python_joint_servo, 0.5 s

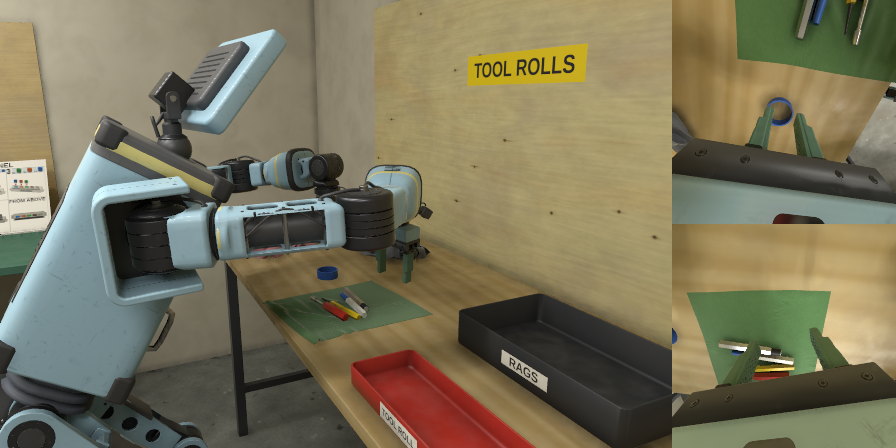R joints 124 22 -91 79 94 -86 40, 591 -91 91, 2 8 -100, 30 -95 -7, 70. L joints 118 36 -80 97 90 -96 -30, 533 161 104, -1 -6 -100, -100 1 1, 30. Torso joints 348. Base. Camera 11 -1136 501, 37 90 -24, 92 -39 -2
right.servo_j([2.166, 0.385, -1.592, 1.380, 1.643, -1.496, 0.689])
right.gripper.move(0.070)
left.servo_j([2.052, 0.632, -1.390, 1.700, 1.575, -1.670, -0.515])
left.gripper.move(0.030)
torso.move(0.348)
base.move(0.000, 0.000, 0.000)

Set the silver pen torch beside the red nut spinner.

right.servo_j([2.169, 0.682, -1.522, 1.655, 1.701, -1.497, 0.303])
right.gripper.move(0.054)
left.servo_j([2.055, 0.546, -1.435, 1.675, 1.556, -1.639, -0.463])
